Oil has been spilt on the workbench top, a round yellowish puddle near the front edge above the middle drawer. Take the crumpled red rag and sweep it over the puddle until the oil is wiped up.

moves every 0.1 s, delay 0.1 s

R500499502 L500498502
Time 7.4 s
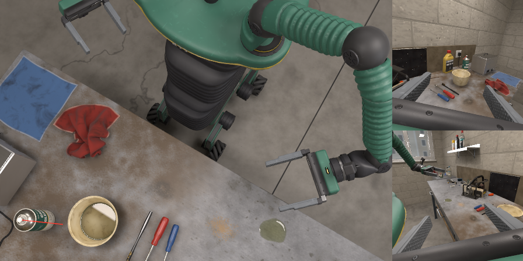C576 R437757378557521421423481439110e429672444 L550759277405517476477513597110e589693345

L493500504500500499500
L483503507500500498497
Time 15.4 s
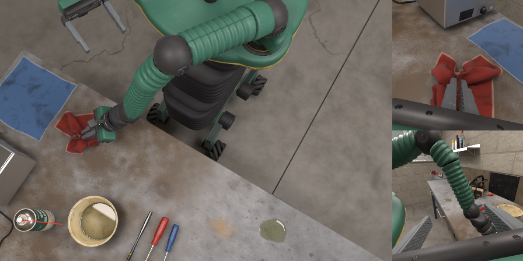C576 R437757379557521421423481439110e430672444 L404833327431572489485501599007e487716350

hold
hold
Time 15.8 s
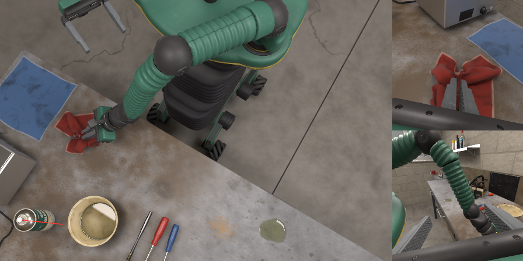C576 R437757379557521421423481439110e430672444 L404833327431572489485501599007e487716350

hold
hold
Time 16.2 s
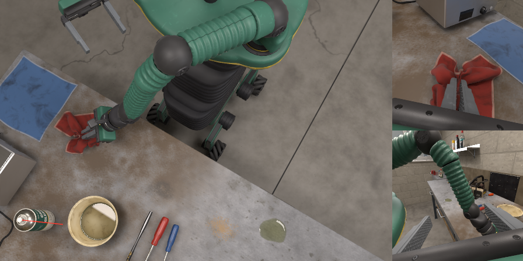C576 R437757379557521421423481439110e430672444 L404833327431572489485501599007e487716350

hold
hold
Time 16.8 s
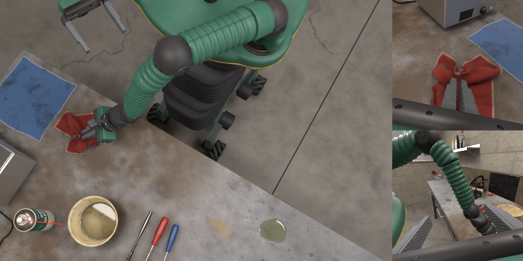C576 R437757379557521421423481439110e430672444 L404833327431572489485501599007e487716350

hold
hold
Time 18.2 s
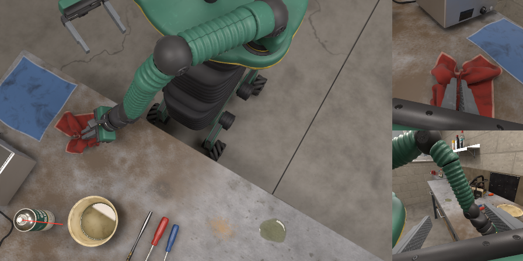C576 R437757379557521421423481439110e430672444 L404833327431572489485501599007e487716350

hold
L502503501
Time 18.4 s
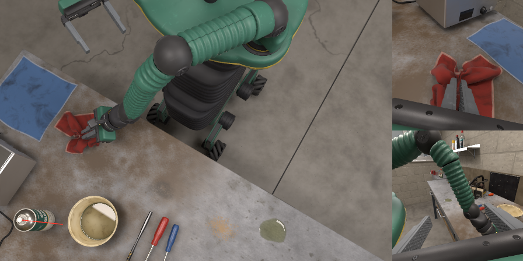C576 R437757379557521421423481439110e430672444 L404833327431572489485501599007e487716350

L503493501
L503480501
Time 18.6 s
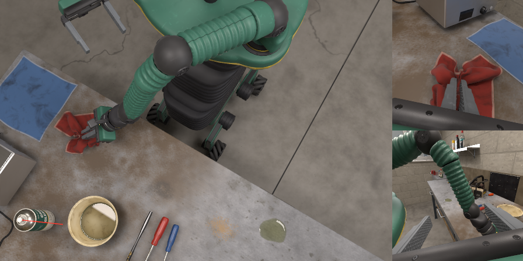C576 R437757379557521421423481439110e430672444 L404833327431572489485501599007e487716350

L502463500
L506453499
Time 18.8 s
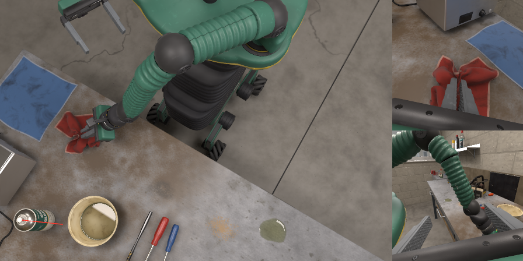C576 R436757378557521421423481439110e430672444 L404828328432573489485500599007e488713350

L515453493
L522458488
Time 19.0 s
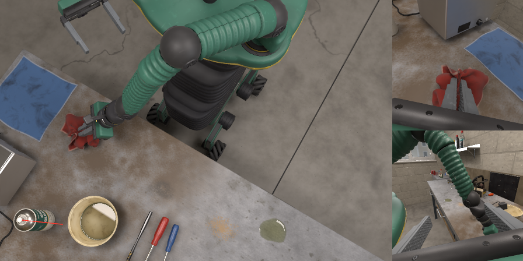C576 R436757378557521421423481439110e430672444 L405817327432572489484500599007e492705350

L525468486
L522478487e530486482
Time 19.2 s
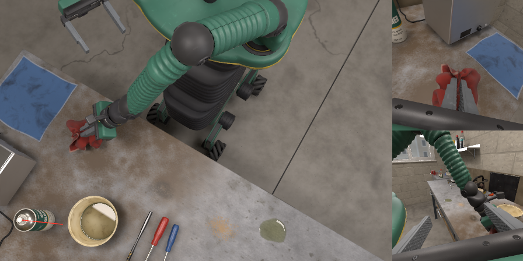C576 R436757379557521421423481439110e430672444 L410809324432572489484501599007e499698349

L514488493e519494486
Le508499493
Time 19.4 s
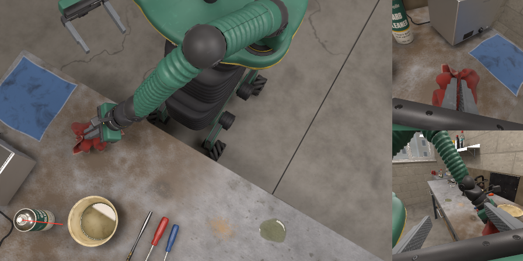C576 R437757378557521421423481439110e430672444 L414806321432572489484501599007e505694346

hold
hold
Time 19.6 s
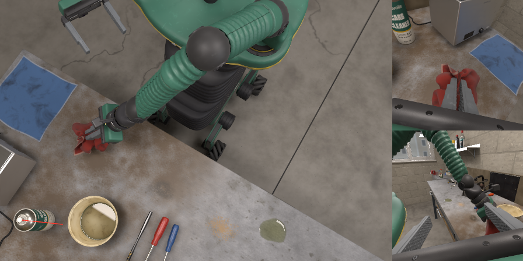C576 R437757378557521421423481439110e430672444 L415805321432573489485500599007e507694345

hold
hold
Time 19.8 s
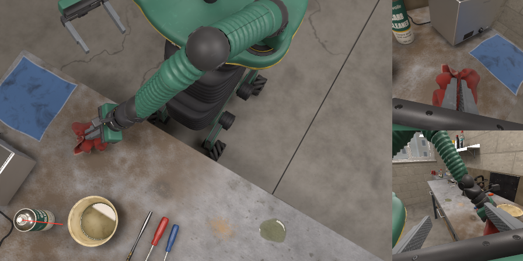C576 R436757379557521421423481439110e430672444 L415805321432573489485500599007e507694344

hold
L503499500
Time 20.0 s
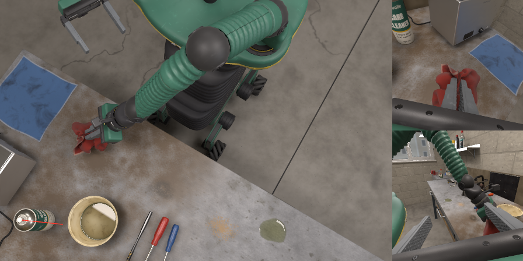C576 R436757379557521421423481439110e430672444 L415805321432573489485500599007e507694344

hold
hold
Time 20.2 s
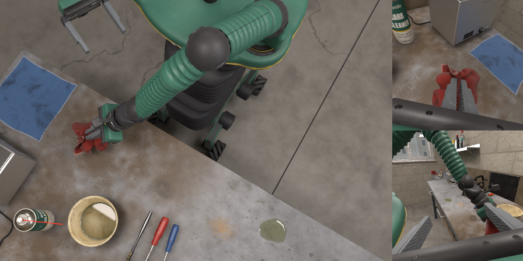C576 R436757378557521421423481439110e430672444 L415806321432573489485500599007e507694344

hold
hold
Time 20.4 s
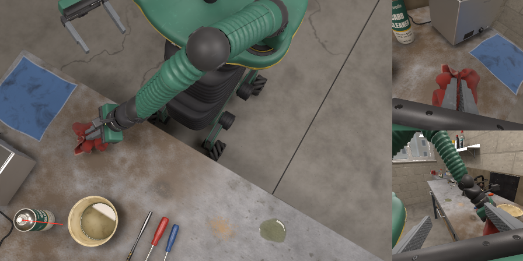C576 R436757378557521421423481439110e430672444 L415805321432573489485500599007e507694344

hold
hold
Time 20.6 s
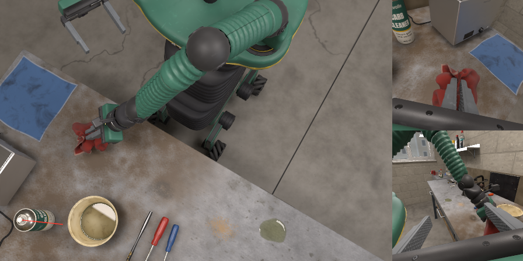C576 R436757378557521421423481439110e430672444 L415805321432573489485500599007e507694344

hold
hold
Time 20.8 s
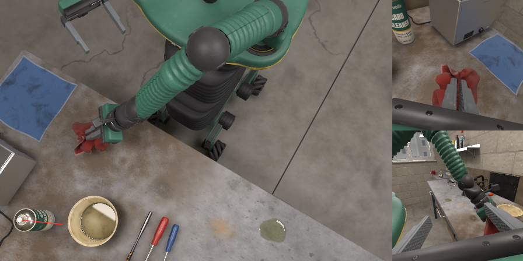C576 R436757378557521421423481439110e430672444 L415805321432573489485500599007e507694344

hold
hold
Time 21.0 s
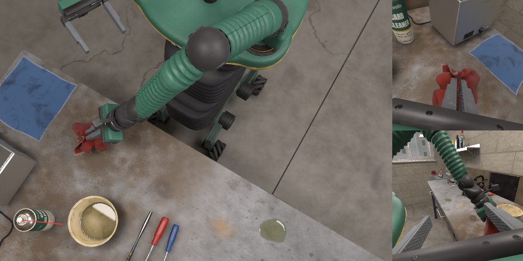C576 R436757378557521421423481439110e430672444 L415805321432573489485500599007e507694344

hold
L512498495500498500500
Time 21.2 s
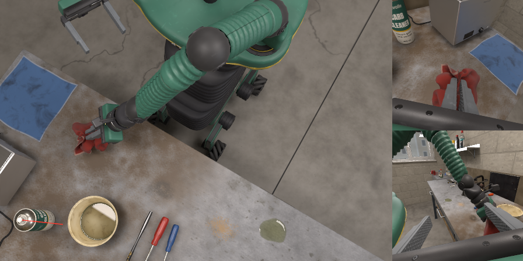C576 R436757378557521421423481439110e430672444 L415805321432573489485500599007e507694344

L523498489500496500500
L533497485500495500500
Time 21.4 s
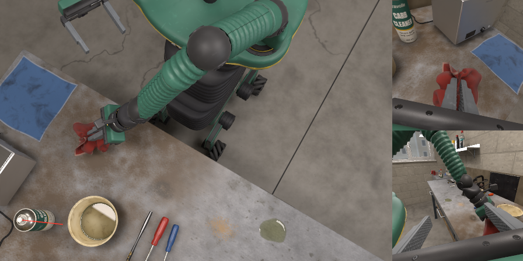C576 R436757378557521421423481439110e430672444 L418806320432573488483500598007e508693344

L540497481500493500500
L546497478501492500500
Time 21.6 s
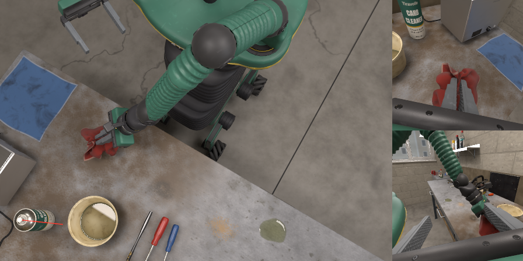C576 R436757378557521421423481439110e430672444 L425805316433573485479500598007e510691345

L549497476501491500500
L550497475500491500500
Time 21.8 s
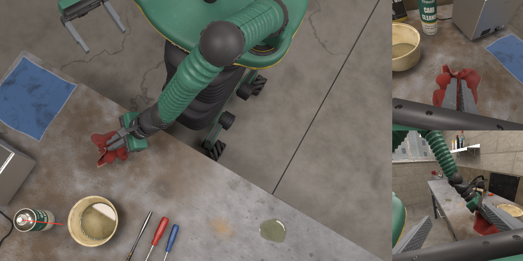C576 R436757379557521421423481439110e430672444 L435805311434573481472500596007e514688345

L550497476500491500500
L550497476500491499500
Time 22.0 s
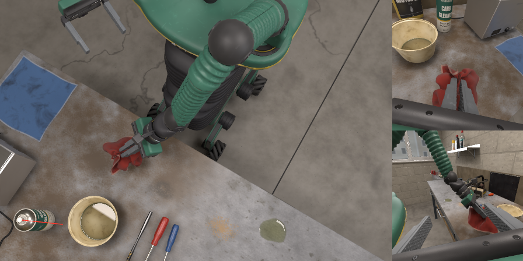C576 R437757378557521421423481439110e430672444 L446804306435573477466500594007e519686344

L550497476500491499500
L550497476500491500500
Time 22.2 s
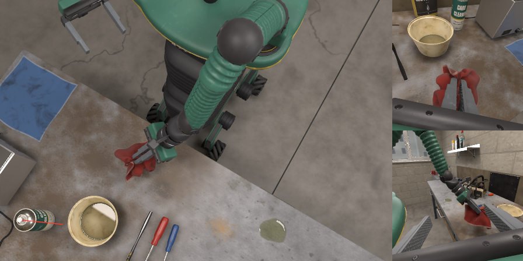C576 R436757378557521421423481439110e430672444 L456804301438573472460500591007e523684344

L550497476501491500500
L551497475500491500500
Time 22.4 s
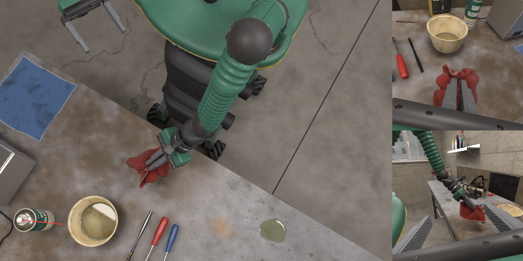C576 R436757379557521421423481439110e429672444 L467803296439573468454500589007e528683343

L550497476500491500500
L550497476500490500500
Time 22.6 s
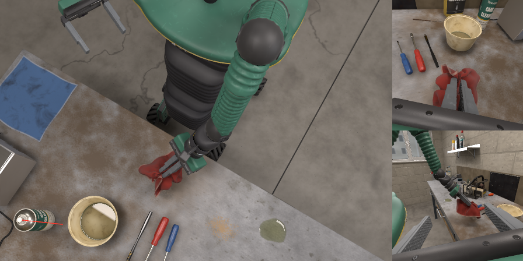C576 R437757378557521421423481439110e429672444 L478803290442573464448500585007e533682343

L550497476500491500500
L551497476500491499500
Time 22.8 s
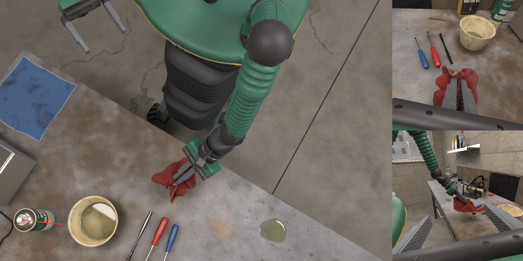C576 R437757378557521421423481439110e429672444 L488803285444573461442500581007e537681342

L551497476500491499500
L550497476500491500500e523501496
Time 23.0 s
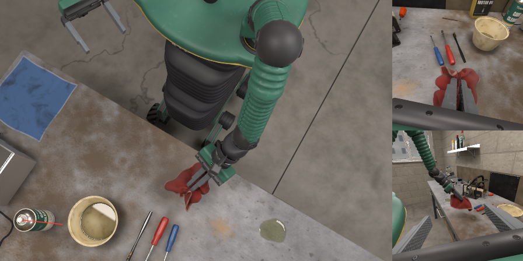C576 R437757378557521421423481439110e429672444 L499802280447574457437500577007e542681342

L550497476500490500500e523502496
L551497476500490500500
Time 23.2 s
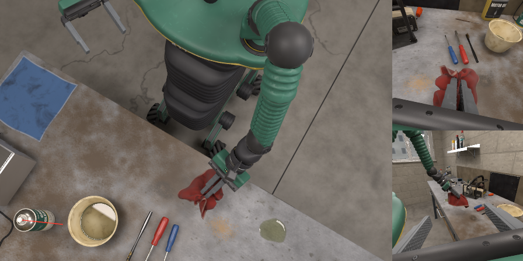C576 R437757378557521421423481439110e429672444 L510802275450573454432500573007e547681341

L551497477500491500500
L550498477500491499500
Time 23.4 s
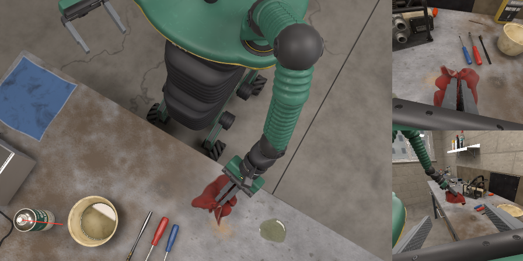C576 R437757378557521421423481439110e429672444 L521801269454573450427500568007e551682340

L550500477500490499500
L549505477500490500500
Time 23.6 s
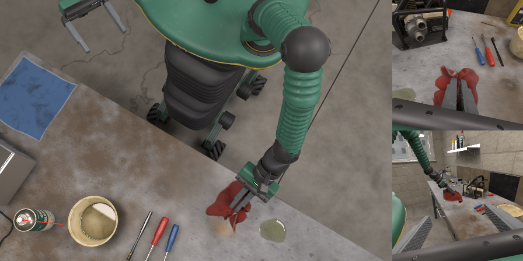C576 R437757378557521421423481439110e429672444 L531802264458574448422500563007e555683339

L546513479500491500500
L539525482500491500500
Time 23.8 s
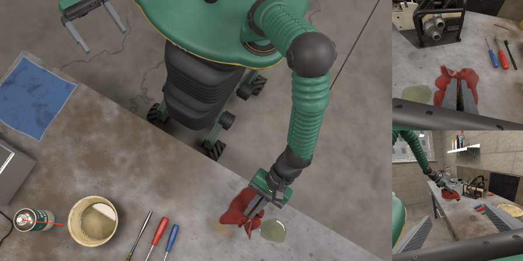C576 R437757378557521421423481439110e429672444 L542803259461574445418499557007e559685337

L531536486500490499500
L519541492499491499500
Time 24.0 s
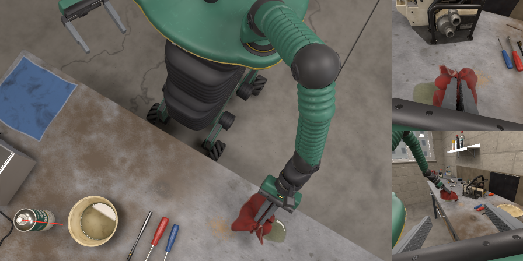C576 R437757378557521421423481439110e429672444 L550810256465574443415499552007e562690333

L509541496499492499500
L504535499500493500500
